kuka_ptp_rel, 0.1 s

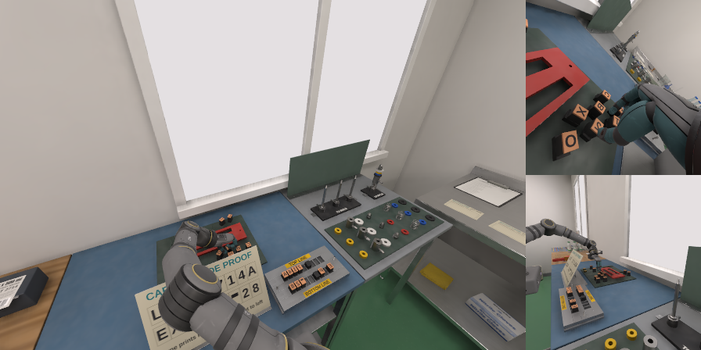R joints -44 63 -46 74 -5 68 109, 545 7 71, 0 -16 -99, -5 -99 16, 17, tips 12 19 104, 13 60 105, 5 37 62. Torso joints 586. Base. Head -26 31. Camera 21 119 742, 77 -38 -52, -45 -90 0

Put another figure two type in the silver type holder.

PTP_REL {A1 0.36, A2 0.93, A3 0.44, A4 -0.37, A5 0.29, A6 -0.36, A7 0.25}
GRIP(17.1)
